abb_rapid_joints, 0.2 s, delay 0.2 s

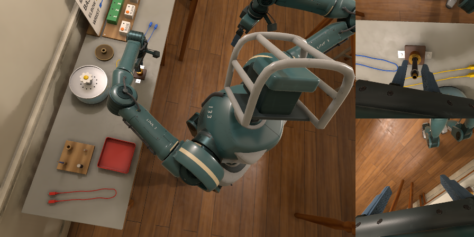R joints 34 129 -12 136 131 -85 28, 233 -345 300, 0 0 -100, 0 100 0, 110. L joints 95 0 -112 61 -75 73 -103, 531 -22 80, 0 0 -100, -33 94 0, 32. Torso joints 356. Base. Camera 117 338 1026, 10 -29 -95, -75 -65 12
T_ROB_R: MoveAbsJ [33.5,128.7,-11.7,135.6,131.3,-85.0,28.1], vmax, fine, tool0;
T_ROB_R: g_MoveTo 110.0;
T_ROB_L: MoveAbsJ [94.7,0.4,-112.0,61.3,-75.0,73.1,-103.0], vmax, fine, tool0;
T_ROB_L: g_MoveTo 31.5;
Set_torso [356.0];
Set_base [0.0,0.0,0.0];

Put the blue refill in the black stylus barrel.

T_ROB_R: MoveAbsJ [33.5,128.8,-11.6,135.6,131.4,-85.1,28.1], vmax, fine, tool0;
T_ROB_L: MoveAbsJ [98.9,1.3,-112.0,63.3,-71.9,74.9,-103.0], vmax, fine, tool0;
Set_base [0.0,0.2,0.0];
